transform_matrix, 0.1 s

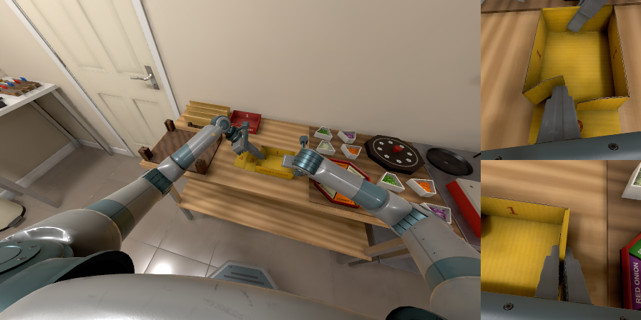R 618 -164 24, 57 -7 -82, -12 -99 0, 6. L 653 -9 25, 5 -70 -71, -100 -6 0, 0. Base. Camera 131 11 625, 62 10 -77, 15 -99 0
right matrix: 0.810 -0.124 0.574 0.618 -0.101 -0.992 -0.071 -0.164 0.578 0.000 -0.816 0.024; gripper: 0.006
left matrix: 0.039 -0.998 0.046 0.653 -0.708 -0.060 -0.703 -0.009 0.705 -0.005 -0.709 0.025; gripper: 0.000
base: 0.000 0.000 0.000

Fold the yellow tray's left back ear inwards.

right matrix: 0.809 -0.125 0.574 0.618 -0.103 -0.992 -0.071 -0.164 0.578 -0.002 -0.816 0.024; gripper: 0.005
left matrix: 0.101 -0.990 0.094 0.670 -0.702 -0.138 -0.698 -0.030 0.705 0.005 -0.709 0.026
